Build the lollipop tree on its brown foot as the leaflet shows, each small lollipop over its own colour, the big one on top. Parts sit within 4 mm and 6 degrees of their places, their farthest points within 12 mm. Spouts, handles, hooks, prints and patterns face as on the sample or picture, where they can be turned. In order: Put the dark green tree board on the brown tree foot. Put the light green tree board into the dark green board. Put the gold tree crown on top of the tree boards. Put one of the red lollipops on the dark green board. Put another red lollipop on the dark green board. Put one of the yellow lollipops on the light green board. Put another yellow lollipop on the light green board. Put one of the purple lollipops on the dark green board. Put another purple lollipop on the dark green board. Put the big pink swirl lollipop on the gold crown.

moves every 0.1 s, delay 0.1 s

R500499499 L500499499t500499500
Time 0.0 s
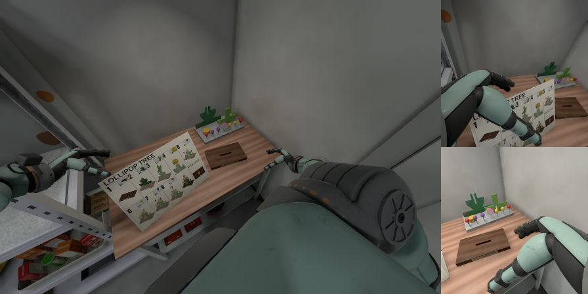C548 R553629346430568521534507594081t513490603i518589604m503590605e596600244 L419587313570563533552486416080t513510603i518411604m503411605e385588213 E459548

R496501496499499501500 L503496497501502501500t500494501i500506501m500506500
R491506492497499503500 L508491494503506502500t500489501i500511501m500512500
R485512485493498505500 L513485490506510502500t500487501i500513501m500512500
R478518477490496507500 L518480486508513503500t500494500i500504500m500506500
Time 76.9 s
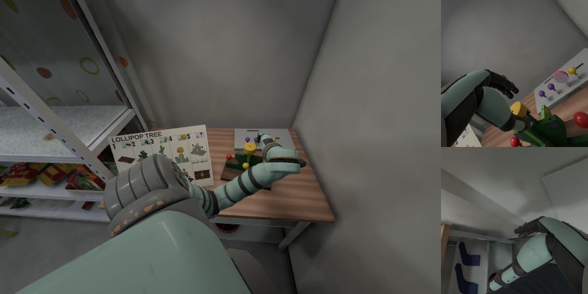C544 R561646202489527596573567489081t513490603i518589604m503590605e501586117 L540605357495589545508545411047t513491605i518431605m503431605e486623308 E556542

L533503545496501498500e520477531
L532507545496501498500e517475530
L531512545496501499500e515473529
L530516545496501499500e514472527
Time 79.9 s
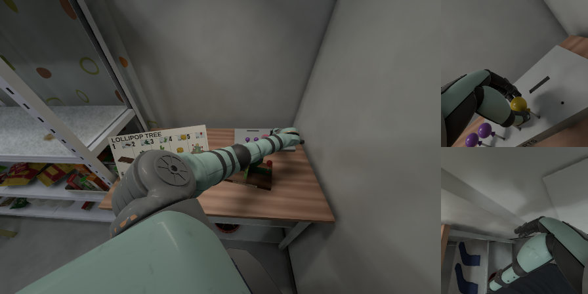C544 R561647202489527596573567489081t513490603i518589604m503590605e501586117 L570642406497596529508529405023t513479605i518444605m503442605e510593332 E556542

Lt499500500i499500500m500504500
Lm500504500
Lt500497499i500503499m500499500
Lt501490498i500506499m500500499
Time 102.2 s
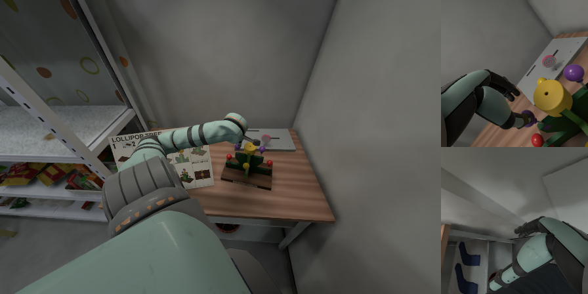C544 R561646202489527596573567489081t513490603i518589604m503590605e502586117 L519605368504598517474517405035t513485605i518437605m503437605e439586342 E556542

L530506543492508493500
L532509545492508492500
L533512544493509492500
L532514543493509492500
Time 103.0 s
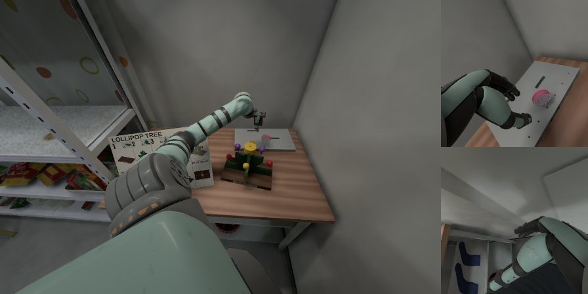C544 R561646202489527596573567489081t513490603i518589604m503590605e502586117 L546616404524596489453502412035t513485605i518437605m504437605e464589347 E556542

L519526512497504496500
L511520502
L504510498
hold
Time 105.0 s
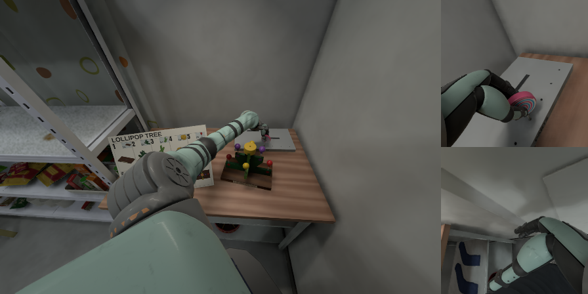C544 R561646202489527596573567489081t513490603i518589604m503590605e502586117 L559640408529594482446500416008t513472605i518452605m504451606e482594344 E556542

Lt501484495m500504498
Li499510496
hold
hold
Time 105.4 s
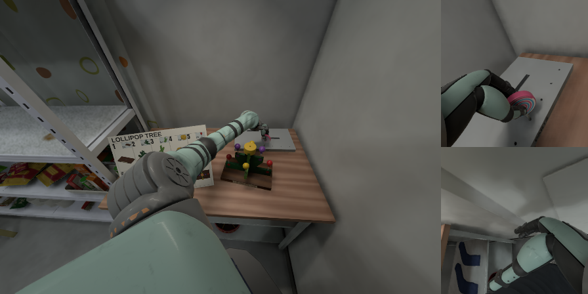C544 R561646202489527596573567489081t513490603i518589604m503590605e502586117 L559640408529594482446500416007t513471605i518452606m504451606e482594344 E556542

L499498499
hold
hold
L500489499
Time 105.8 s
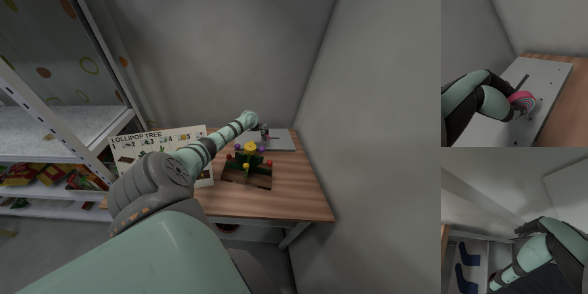C544 R561646202489527596573567489081t513490603i518589604m503590605e502586117 L558640407529594482446500416007t513471605i517452605m504451605e482594344 E556542

L500480499
L499474499
L497469497500499500500
L493462490500497500500
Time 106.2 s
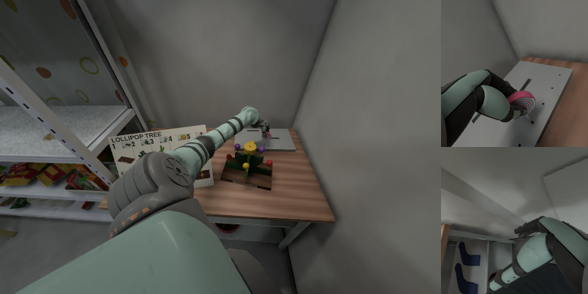C544 R561646202489527596573567489081t513490603i518589604m503590605e502586117 L558633407529594482446500416007t512471605i517452605m504451605e480593345 E556542

L489457483500496500500
L485456478500495499500
L483458474500495499500
L481460472499495500500
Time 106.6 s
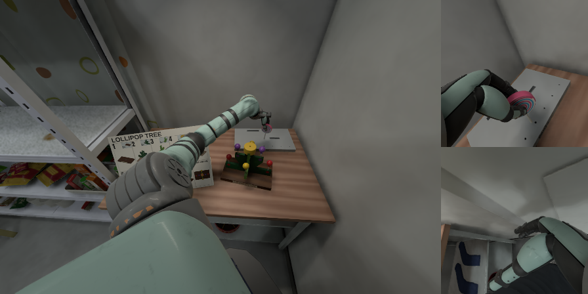C544 R561646202489527596573567489081t513490603i518589604m503590605e502586117 L554616401531594484452501412007t512471605i517452605m504451605e469590347 E556542

L479462470499495500500
L478464468500495500500e472489500
L478466467500495500500
L477468466499495500500
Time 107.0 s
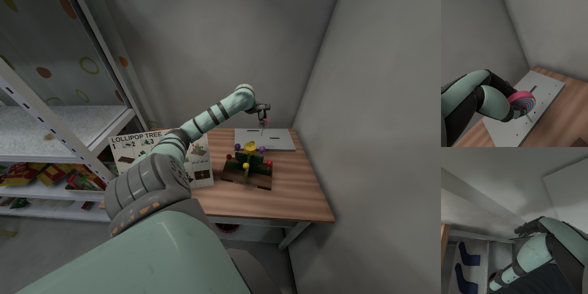C544 R561647202489527596573567489081t513490603i518589604m503590605e502586117 L544598387533594488460502408007t512471605i517452605m504451605e453585347 E556542

L476470465499495500500
L476473464499495500500
L476478464499495500500e474480497
L479491469499496500500e478489494
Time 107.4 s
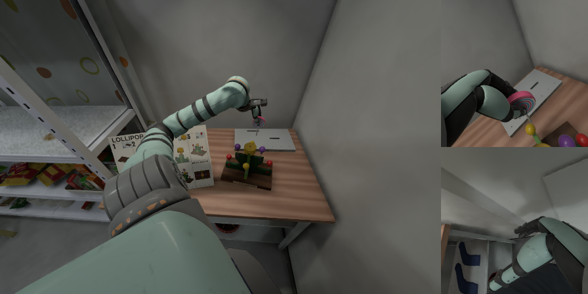C544 R561647202489527596573567489081t513490603i518589604m503590605e502586117 L535587374534593491467503406007t512471605i517452605m504451605e444577347 E556542

L484504476499497500500e482499492
L491512486e489507492
L497514495e496511494
L500509499
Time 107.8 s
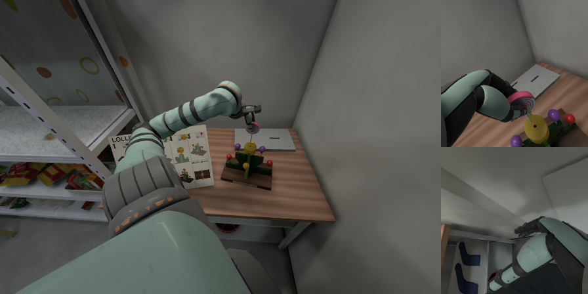C544 R561646202489527596573567489081t513490603i518589604m503590605e502586117 L527587364535593492472503404007t512471605i517452605m504451605e436576344 E556542

L501503500500500501500
hold
hold
L500498499
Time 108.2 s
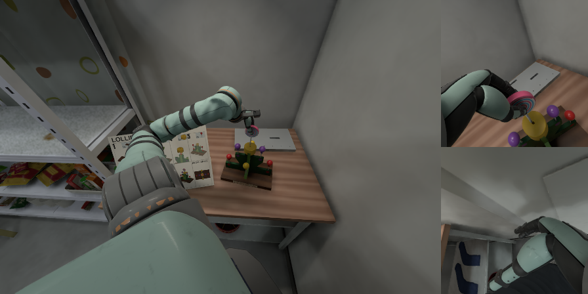C544 R561646202489527596573567489081t513490603i518589604m503590605e502586117 L527590363535594492472502404007t512471605i517452605m504451605e436578343 E556542

hold
L501500500500499499500
L501503500499498498500
L501505500498498499500
L501506500
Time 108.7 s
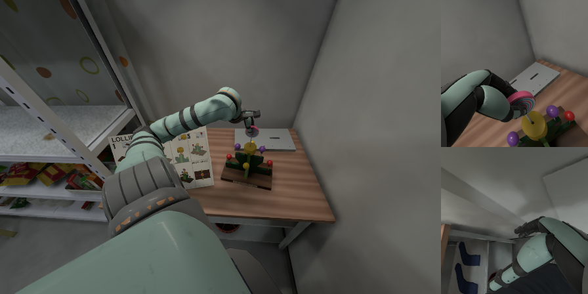C544 R561646202489527596573567489081t513490603i518589604m503590605e502586117 L527591363536593492473502404007t512471605i517452605m504451605e436579343 E556542

L501508500
L501508501499500500500
L501506501
L501502501499500500500
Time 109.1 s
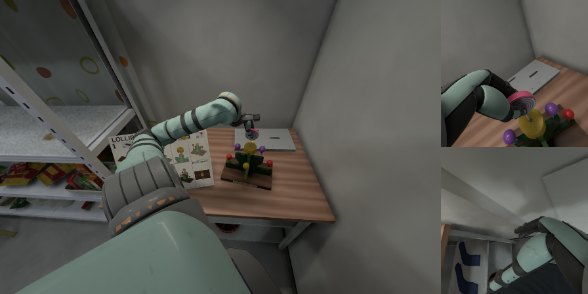C544 R561646202489527596573567489081t513490603i518589604m503590605e502586117 L527595364536593490474500403007t512471605i517452605m504451605e436581342 E556542

hold
hold
L500499499
L500499499500500501500t501493498i500505499m500503499
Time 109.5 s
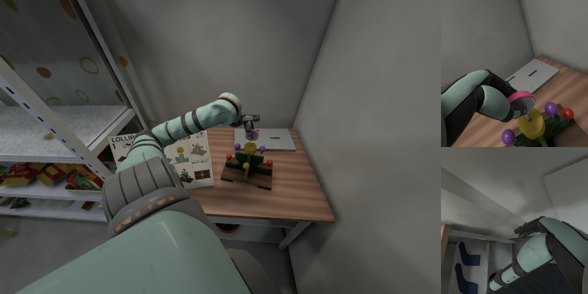C544 R561646202489527596573567489081t513490603i518589604m503590605e502586117 L527595364536593490474499403007t512471605i517452605m504451605e436582342 E556542

Lt501500500i500501500m500501500
L501498500501500501500t500501500i500499500m500499500
Lt500501500i500498500m500498500
Lt500501500i500498500m500497500
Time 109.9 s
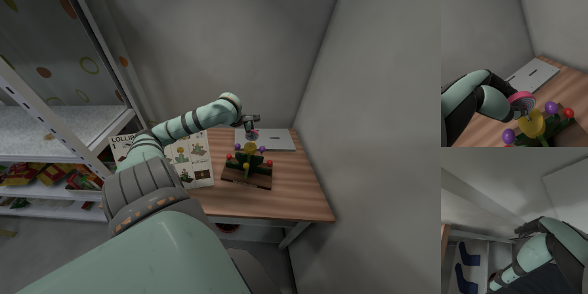C544 R561646202489527596573567489081t513490603i518589604m503590605e502586117 L527595364535593490474499403009t513473605i517451606m504451606e436581342 E556542

Lt500502500i500497500m500497500
L499495500t500507499i500492499m500492499
L496487501t500512499i500488499m500488499
L493480501t500514500i500486500m500486500
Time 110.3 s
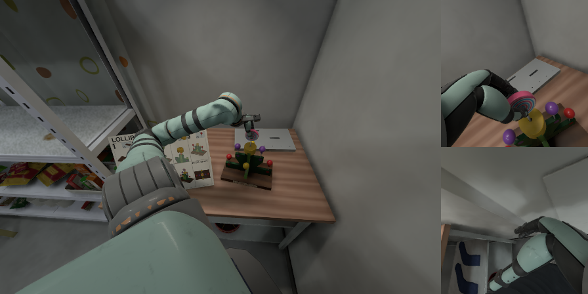C544 R561646202489527596573567489081t513490603i518589604m503590605e502586117 L527595364535593490474500403016t513475605i517447606m504446605e436581342 E556542

L491476501t500510500e495486502
L490474501e496484502
L490472501e494482502
L488470498e492481500
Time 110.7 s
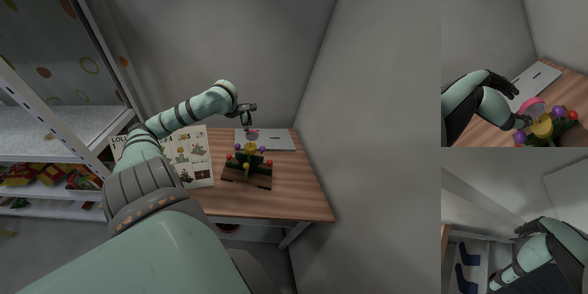C544 R561646202489527596573567489081t513490603i518589604m503590605e502586117 L523585365535593490474500403042t513488605i517433606m504433605e433574343 E556542

L486466495e492479500
L487468494e494482500
L490477495e495487499
L494485497
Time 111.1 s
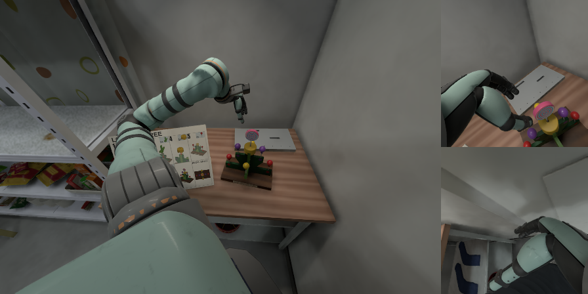C544 R561646202489527596573567489081t513490603i518589604m503590605e502586117 L517572363535593490474500403043t513489605i517433606m504432605e430566343 E556542

hold
hold
hold
hold
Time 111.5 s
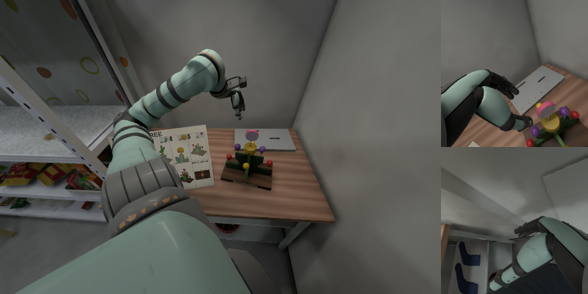C544 R561646202489527596573567489081t513490603i518589604m503590605e502586117 L516569363535593490474500403043t513489605i517433606m504432605e429564343 E556542

L501499499
L502499499
hold
L501499500
hold
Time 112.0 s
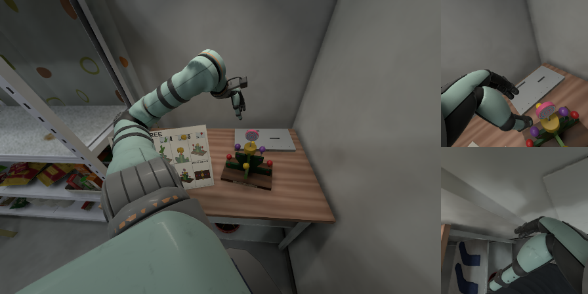C544 R561646202489527596573567489081t513490603i518589604m503590605e502586117 L516569363535593490474500403043t513489605i517433606m504432605e429564343 E556542

hold
hold
hold
hold
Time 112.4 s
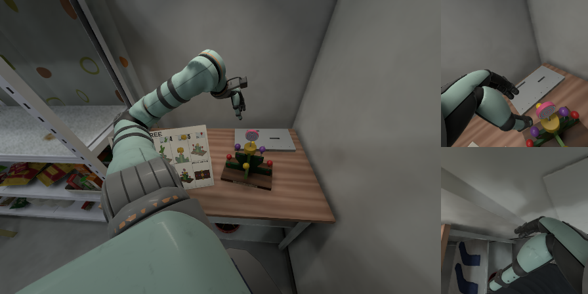C544 R562646202489527596573567489081t513490603i518589604m503590605e502586117 L516569363535593490474500403043t513489605i517433606m504432605e429564343 E556542

hold
hold
hold
hold
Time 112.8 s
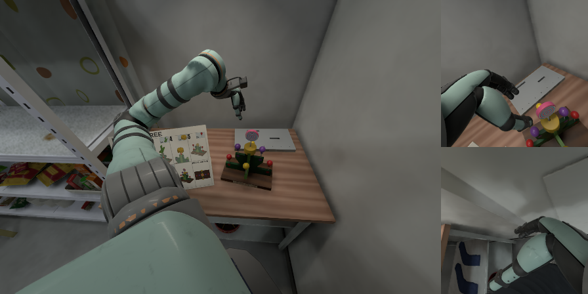C544 R561646202489527596573567489081t513490603i518589604m503590605e502586117 L516569363535593490474500403043t513489605i517433606m504432605e429564343 E556542

done
